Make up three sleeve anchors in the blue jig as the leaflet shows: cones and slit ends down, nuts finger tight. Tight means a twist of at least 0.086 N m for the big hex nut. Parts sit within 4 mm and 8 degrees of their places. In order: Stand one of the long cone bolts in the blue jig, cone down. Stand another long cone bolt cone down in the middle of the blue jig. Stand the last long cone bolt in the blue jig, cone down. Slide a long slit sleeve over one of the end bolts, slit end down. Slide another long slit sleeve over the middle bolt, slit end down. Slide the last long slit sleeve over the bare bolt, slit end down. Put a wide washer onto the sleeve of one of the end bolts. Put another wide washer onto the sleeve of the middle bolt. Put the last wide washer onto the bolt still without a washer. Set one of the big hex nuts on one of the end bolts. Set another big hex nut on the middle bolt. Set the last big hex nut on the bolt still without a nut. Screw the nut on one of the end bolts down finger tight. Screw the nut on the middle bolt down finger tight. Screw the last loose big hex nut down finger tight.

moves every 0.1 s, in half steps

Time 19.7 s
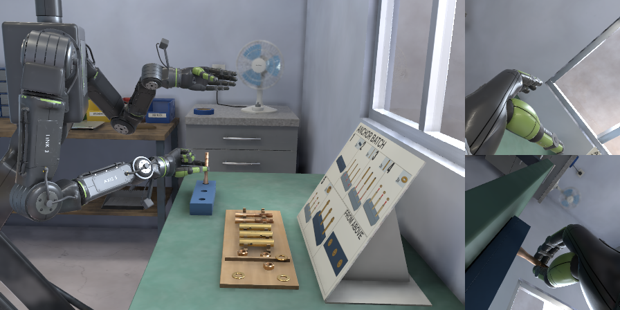C513 R485590585598502517483503598005t515537624i523558625m507557626r490543556l478541551e394587493 L497524604587509452452505413096t515512623i521394624m504394625r487393622l472396602e408566655

R498506498
R498504498
hold
hold
R498506498
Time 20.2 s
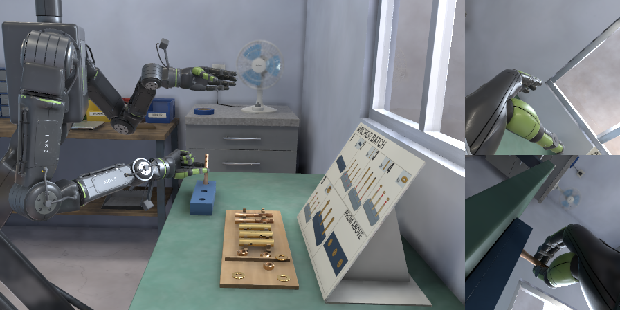C513 R485591585598502517482502598005t515537624i523558625m507557626r490543556l478541551e394587493 L497524604587509452452505413096t515512623i521394624m504394625r487393622l472396602e408566655

R498516498
R498520498
R500518498
R500510500
hold
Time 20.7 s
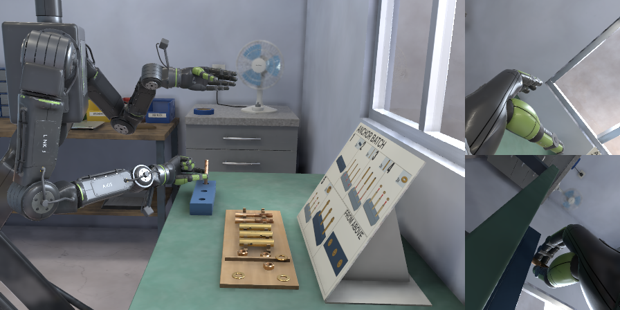C513 R485595585598502517482503598005t515537624i523558625m507557626r490543556l478541551e392587495 L497524604587509452452505413096t515512623i521394624m504394625r487393622l472396602e408566655

R498498498
hold
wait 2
Rt500510497i500495498m499494498
Rt499500500i500499500m500499500
Rt500498500i500502500m500502500
